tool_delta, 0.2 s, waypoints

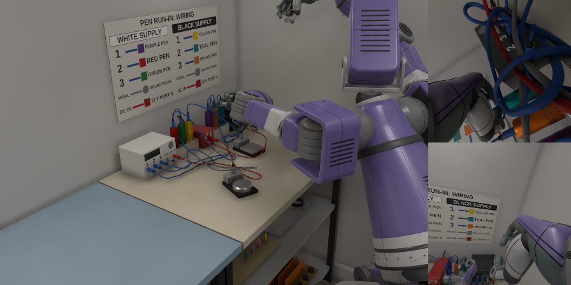R 244 193 1545, -47 88 2, -45 -25 86, 11, tips 17 28 107, 17 66 108, 7 43 74, -10 40 66. L -6 518 1622, -98 5 17, -17 4 -99, 0, tips 15 -38 105, 19 -56 108, 7 -45 62, -10 -43 55. Base. Camera 1456, -2 40 92, 100 5 0

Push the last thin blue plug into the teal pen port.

R500501501500500500501t500500500i500500500m500500500r500500500 L499500500500500501501t504498499i501502496m500501507r500503506 B500500500
